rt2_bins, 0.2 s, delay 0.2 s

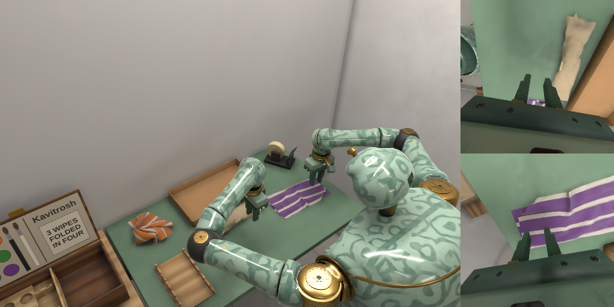R 532 -212 53, 1 4 -100, 12 99 5, 28. L 513 124 101, 0 -1 -100, 100 -3 0, 27. Base. Camera -165 651 1087, 64 -43 -64, -58 -82 -4

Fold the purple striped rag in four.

0 126 121 120 128 128 128 197 128 128 128 128 128 128 192 128 128 128
